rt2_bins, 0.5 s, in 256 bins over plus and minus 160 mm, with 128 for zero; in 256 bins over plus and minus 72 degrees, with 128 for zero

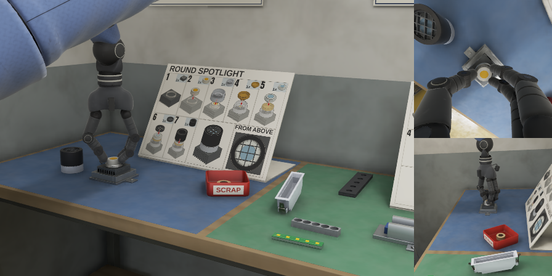R 706 -126 62, 1 0 -100, 58 -82 0, 24, tips 0 -23 176, 15 23 178, -15 23 178. Base. Camera -357 -812 402, 90 36 -23, 38 -93 1

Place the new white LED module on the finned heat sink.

0 128 128 128 128 128 128 208 128 120 130 128 135 129 128 134 129 128 128 128
